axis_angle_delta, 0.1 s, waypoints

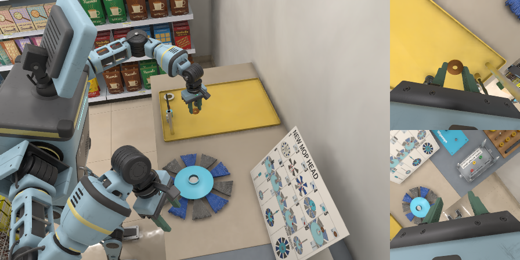R 437 -423 356, 32 -14 -94, -39 -92 0, 60. L 544 247 108, -1 0 -100, -91 -42 1, 35. Base. Camera 507 -802 1073, 2 69 -73, 100 -8 -5

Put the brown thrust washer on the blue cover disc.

right position: -0.1 0.0 0.0; rotation: 0.24 0.97 0.04 0.3
left position: 0.6 -5.7 0.0; rotation: -0.99 0.11 -0.09 0.1; gripper: 3.0
base: 0.0 0.0 0.0
